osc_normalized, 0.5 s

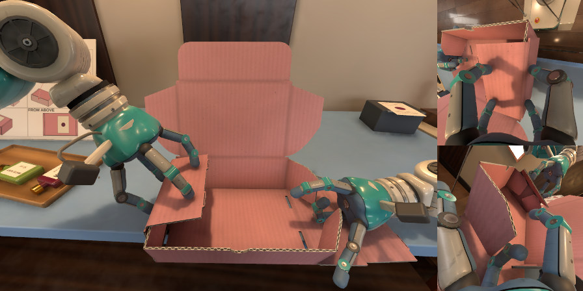R 380 -126 869, -2 97 -25, 99 4 9, 126, tips 0 -100 105, 48 0 123, 0 96 108, 15 0 77. L 382 80 926, 1 -50 -87, -71 61 -36, 80, tips 0 47 123, 47 0 124, 0 -47 123, -47 0 123. Base. Head 2 31. Camera 165 2 1127, 85 2 -52, 3 -100 0

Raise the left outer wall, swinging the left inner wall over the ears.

[0.001, -0.006, -0.027, 0.000, 0.000, 0.000, -1.00, 0.000, 0.000, 0.000, 0.000, 0.000, 0.000, 0.000, -0.006, 0.006, 0.035, 0.000, 0.017, 0.000, 0.000, 0.000, 0.000, 0.000, 0.000, -0.27, 0.000, 0.000, 0.000, 0.001, 0.000, -0.007, 0.000, 0.000, 0.000, 0.005, 0.000, 0.007, 0.000, 0.000, 0.000, 0.000, 0.000]
